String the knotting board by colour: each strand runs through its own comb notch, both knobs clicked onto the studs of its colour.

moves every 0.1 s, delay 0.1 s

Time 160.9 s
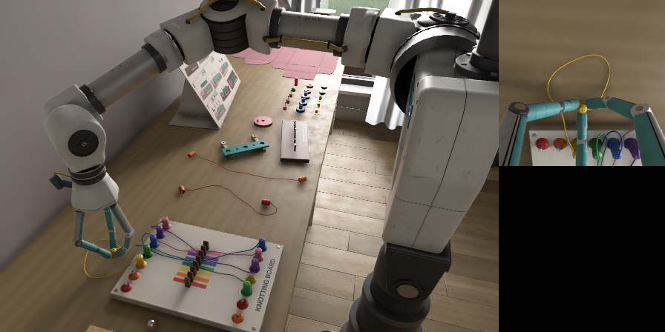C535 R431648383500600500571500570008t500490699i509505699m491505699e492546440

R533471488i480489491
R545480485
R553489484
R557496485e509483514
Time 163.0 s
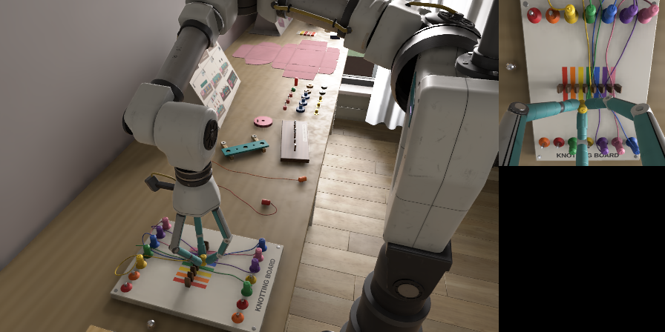C535 R480640371500600500571500570008t500490698i509506699m491505699e498530449

R498493486
R498497487
hold
hold
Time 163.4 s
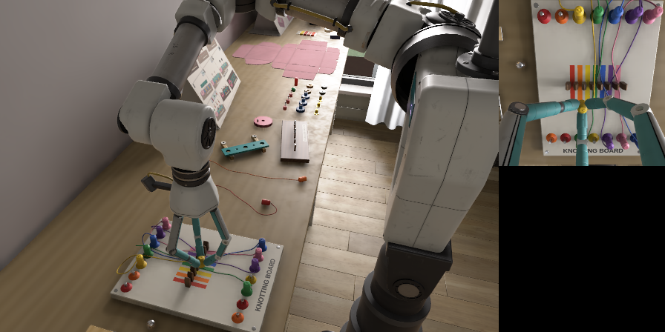C535 R480638368500600501571499570008t500490698i509506699m491505699e497528447

hold
hold
R499501495
R499503492
R501509491
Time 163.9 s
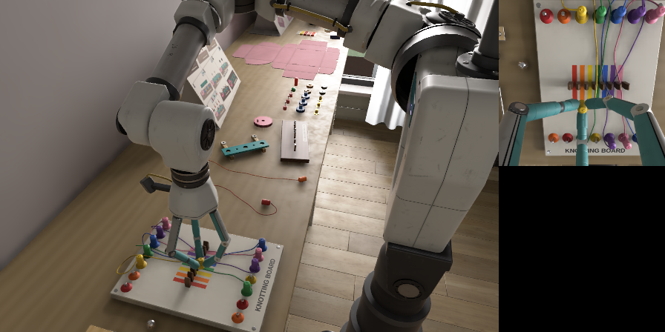C535 R479638367500600500571500570008t500490698i509506699m491505699e497528446

R504515493
R508522495
R510524496
R513519495
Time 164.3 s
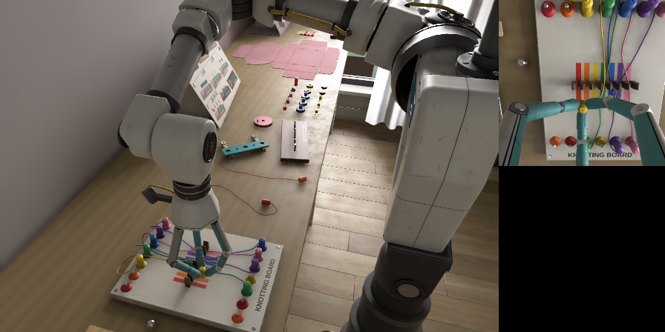C535 R481643365500600500571500570008t500490698i509506699m491505699e495531444

R514512493
R512505494
hold
hold
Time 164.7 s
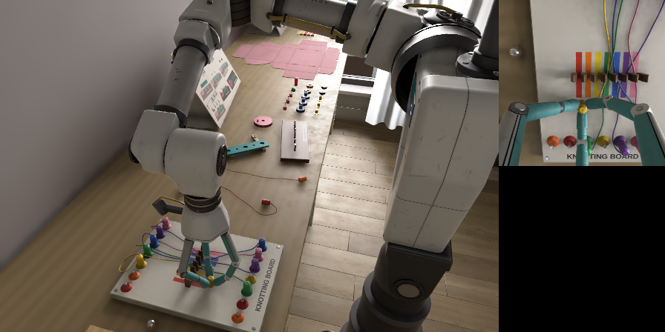C535 R484647364500600500571500570008t500490698i509506699m491505699e494533442

hold
hold
R500491499
R500481499
R499467499
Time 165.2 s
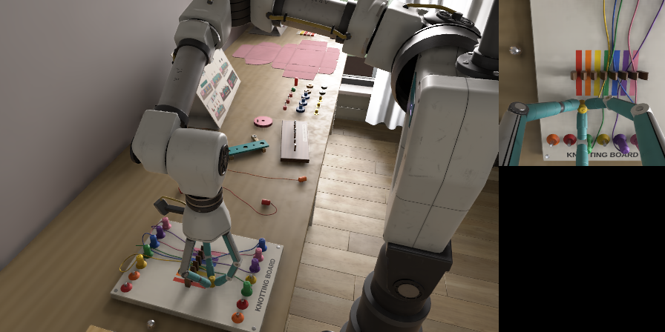C535 R485646364500600500571500570008t500490698i509506699m491505699e494533442

R498456498e509474507
R497452496
R497454495
R497464494500500500500
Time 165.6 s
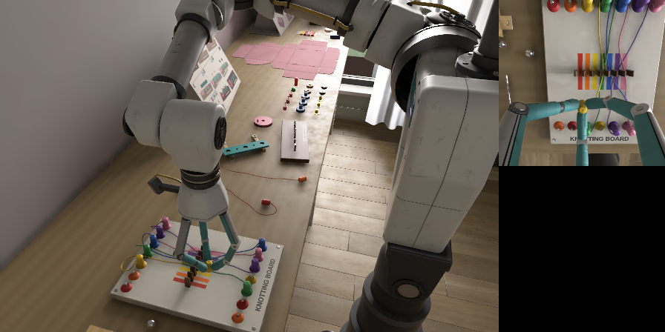C535 R484633363500600500571500570008t500490698i509506699m491505699e496526443

R497474494
R498485495
hold
hold
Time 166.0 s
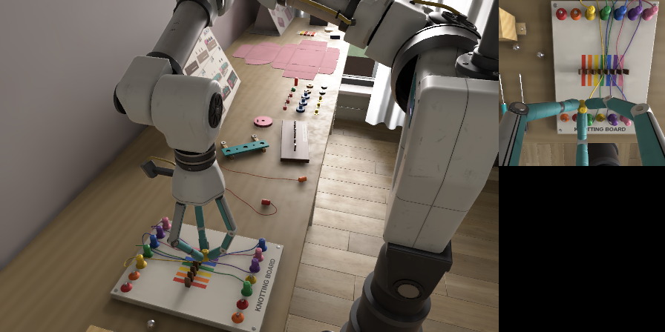C535 R483625362500600500571500570008t500490698i509506699m491505699e498521444

hold
hold
R506491499
R512483498
R523474499
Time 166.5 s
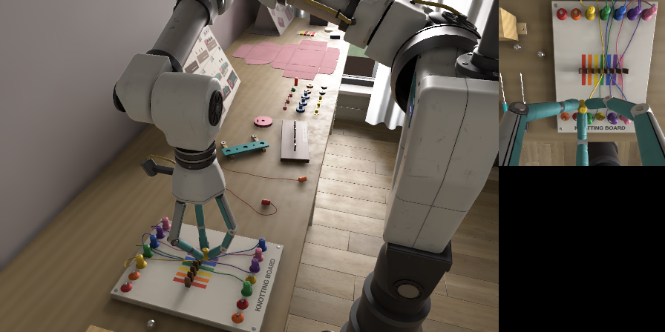C535 R484624362500600500571500570008t500490698i509506699m491505699e498521443

R534469499
R544471501
R551476503e515476509
R555484505
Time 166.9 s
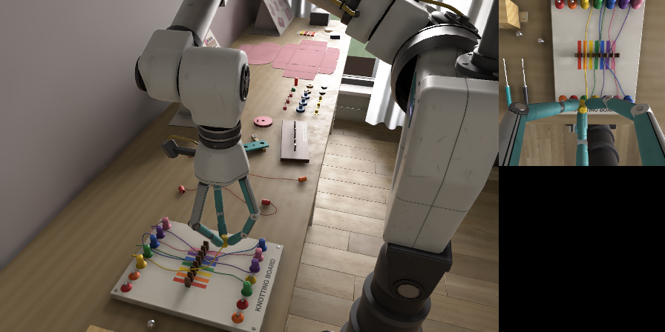C535 R494615362499600500571500570008t500490698i509506699m491505699e501515446

R556490506
R551495507
R544497506
R533499504
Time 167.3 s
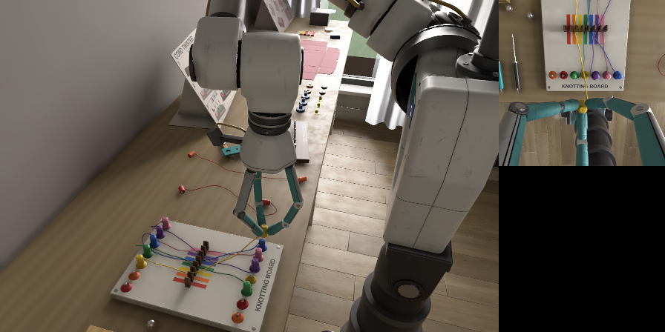C535 R511612365499600500571500570008t500490698i509506699m491505699e505508447

R523499502
R513499500
hold
hold
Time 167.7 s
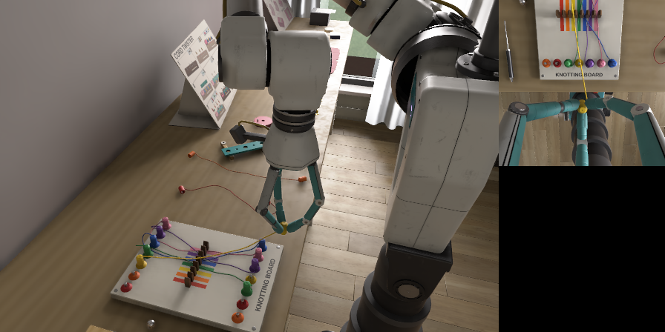C535 R518612366499600500571500570008t500490698i509506699m491505699e506506447

hold
R501500499
hold
hold
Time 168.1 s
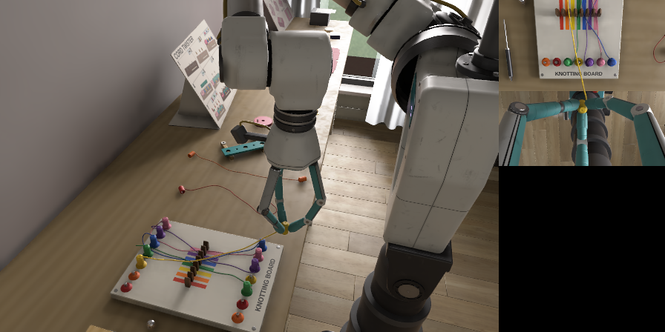C535 R518612366500600500571500570008t500490698i509506699m491505699e506507447

hold
hold
hold
hold
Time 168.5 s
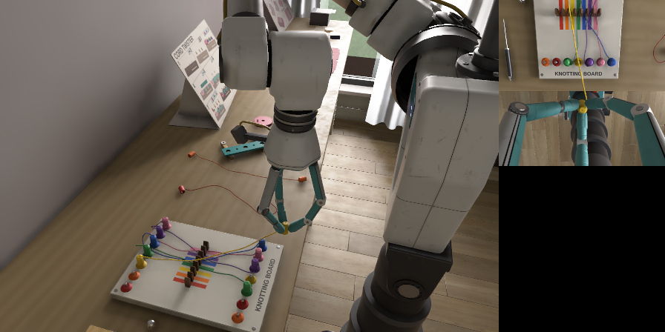C535 R518612366500600500571500570008t500490698i509506699m491505699e506507447

hold
hold
hold
hold
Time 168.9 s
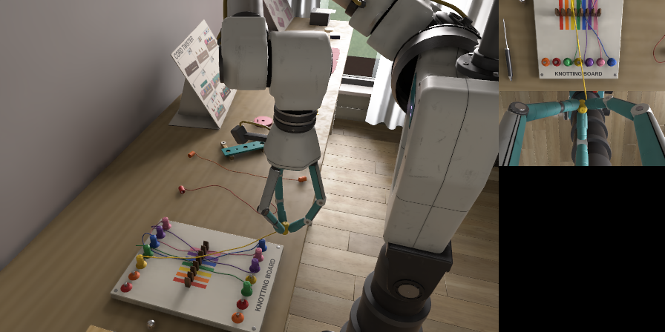C535 R518612366500600500571500570008t500490698i509506699m491505699e506507447

hold
hold
hold
hold
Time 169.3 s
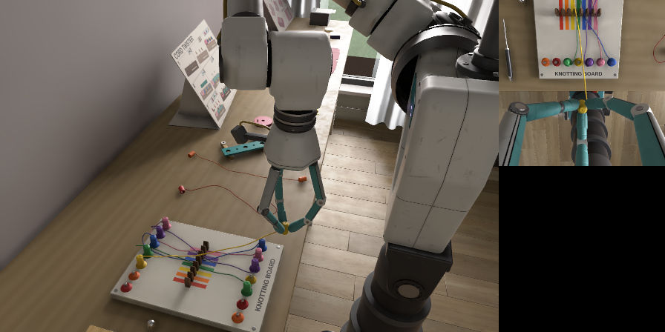C535 R518612366500600500571500570008t500490698i509506699m491505699e506507447

hold
hold
hold
hold
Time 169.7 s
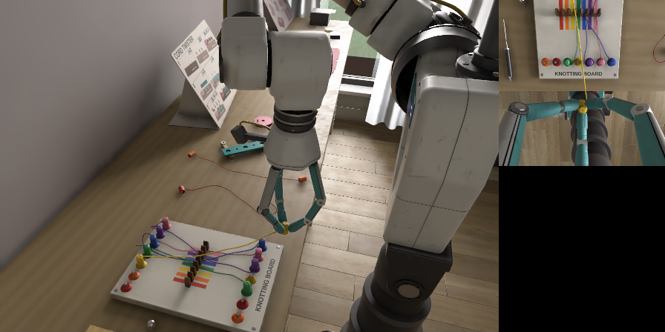C535 R518612366500600500571500570008t500490698i509506699m491505699e506507447

hold
hold
hold
hold
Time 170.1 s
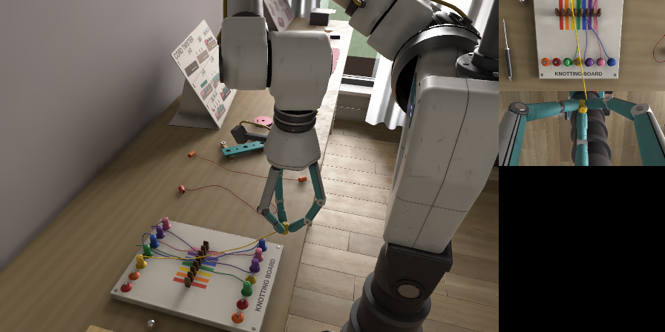C535 R518612366500600500571500570008t500490698i509506699m491505699e506507447

hold
hold
R501502497
R502506495
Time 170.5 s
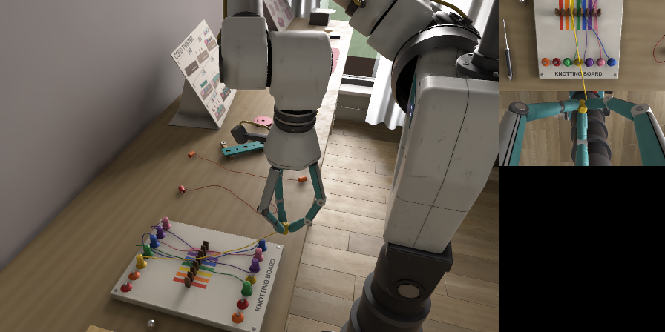C535 R518612366500600500571500570008t500490698i509506699m491505699e506507447

R502510492
R502513490
R503515490
R503516490
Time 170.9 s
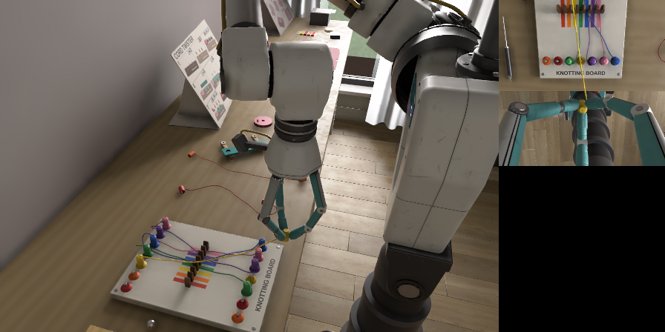C535 R519615364500600500571500570008t500490698i509506699m491505699e504508445

R503515491
R503512492
R502507494
R501503496
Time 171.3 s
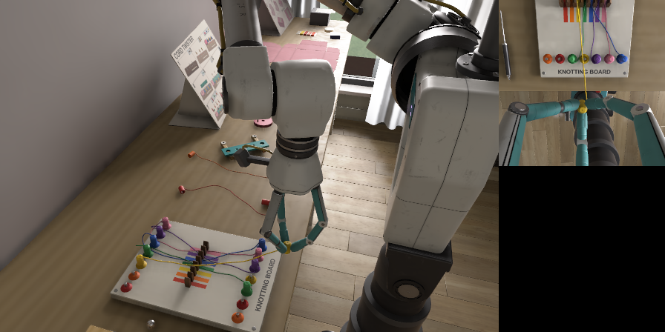C535 R520620362500600500571500570008t500490698i509506699m491505699e501510440

hold
hold
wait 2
R499502500
R497505500
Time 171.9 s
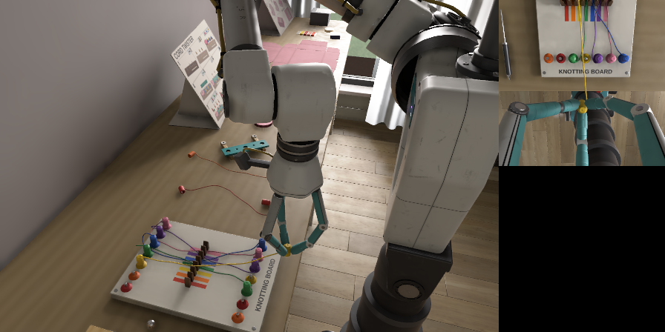C535 R520620361500600500571500570008t500490698i509506699m491505699e501511439

R493509502
R490513503e499506504
R488516504e498509505
R486517505
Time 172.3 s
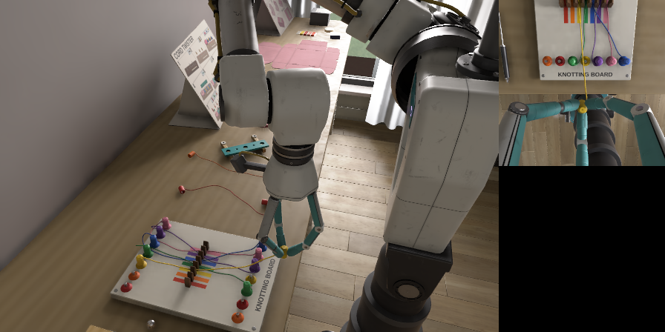C535 R518623362500600500571500570008t500490698i509506699m491505699e500512440

R482515510
R476513516
R468513523501500500500
R462514528
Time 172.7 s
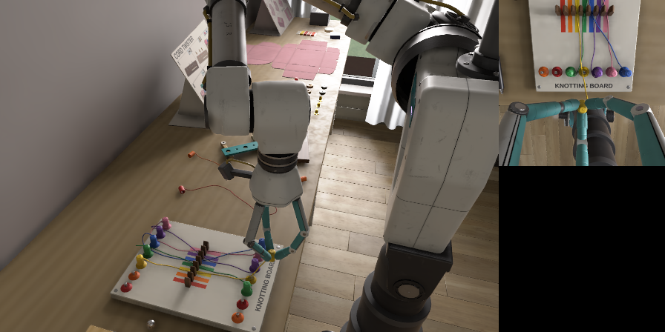C535 R512628365500600500571500570008t500490698i509506699m491505699e500516443

R457518527
R458522521501500499500
R471527507e494521500
R487530492e487519485
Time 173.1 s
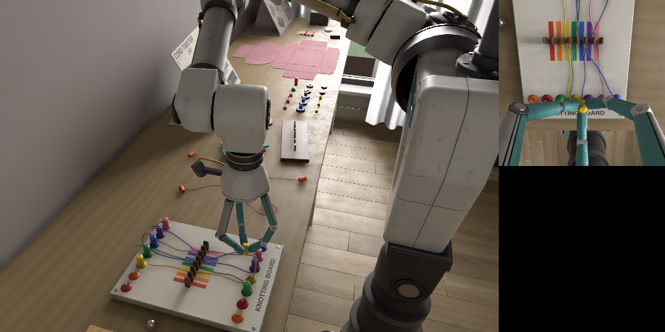C535 R499634373501600501571499570008t500490698i509506699m491505699e502521452

R508525482501500500500
R523517480501500500500
R525509484501500500500
R521504489501500500500
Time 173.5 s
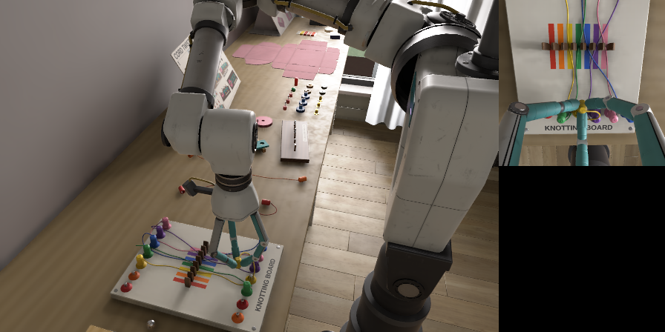C535 R498642370502600502571497570008t500490698i509506699m491505699e498526446

hold
hold
hold
R502499499
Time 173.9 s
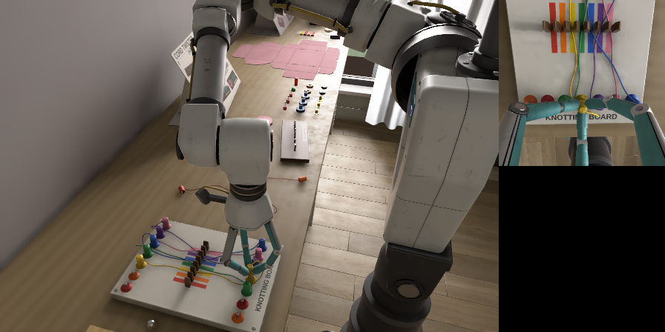C535 R503643368502600503571497570008t500490698i509506699m491505699e496527443

hold
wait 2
R501501498500500501500t500518493i477486489m524486488
R501502498t500522491i472483486m529483485
R502503498t500523491i471483485
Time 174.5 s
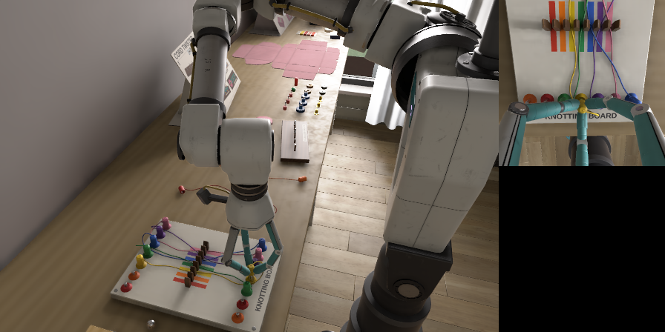C535 R504643368502600503571497570008t500490698i509506699m491505699e496527443

R501504498501500501500m530482485
R501504499m530482484
R500505499
R500506499
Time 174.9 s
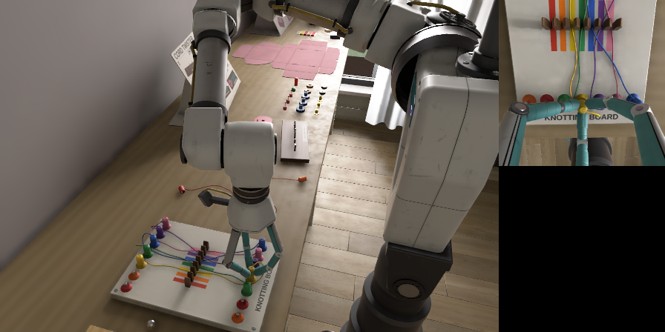C535 R504645368501600503571497570007t500491698i509506699m492505699e496527442

R501508500
R501510500
R500512500
R500513500500500500500
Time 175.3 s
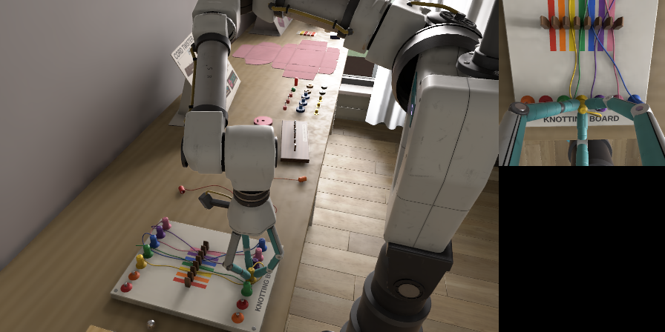C535 R504646368500600503571497570007t500491698i509506699m492505699e495528441

R500514501
R500512501
R500511501
R500507500
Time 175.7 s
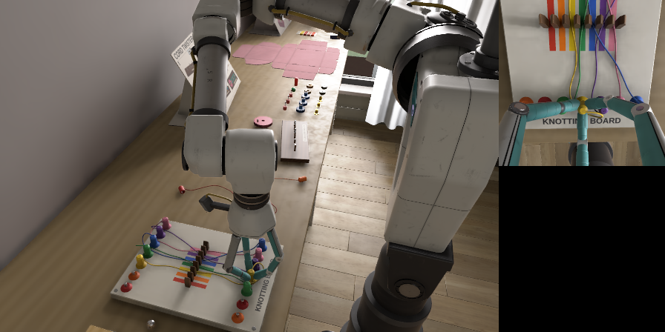C535 R504647368500600503571498570007t500491698i509506698m492505698e495529441

R500502499
R500498499
R501496499
R501496499
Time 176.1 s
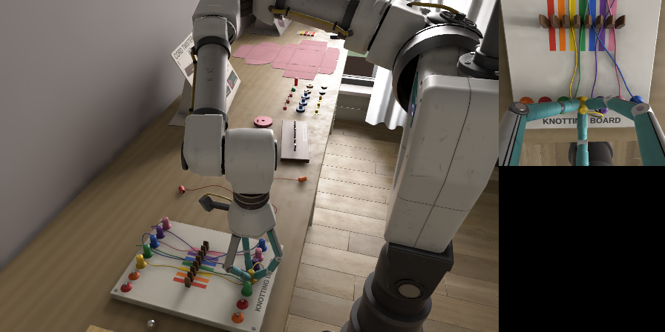C535 R504647368501600503571497570007t500491698i509506698m492506698e495529441

hold
hold
hold
R500498499t500512496i485491494m515491494
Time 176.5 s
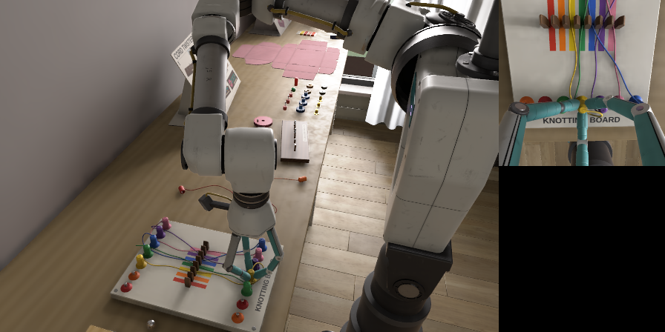C535 R504647368501600503571497570007t500491698i509506699m492505699e495529441

R500499499t500500499i500500501m501500500
Rt500499500i501500500m499500500
R500498499t500499500i501501500m499500500
R501495499t500499500i501501499m499500499
R501491499t500501499i499500499m501499499
R501483501497498502500t500495500i504502500m495503499e509487514
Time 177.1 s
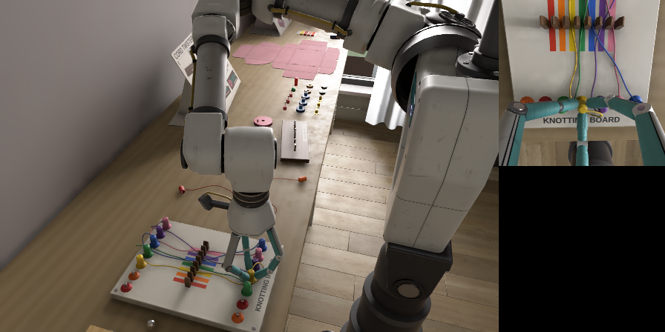C535 R504646368501600503571497570013t500488698i511507699m489507699e495529442

R499477506494497503500t500494501i505502500m495503500e517483529
R494474520491496505500t500494501
R488475536490496505500m498501501
R481482554490495505500i501501501
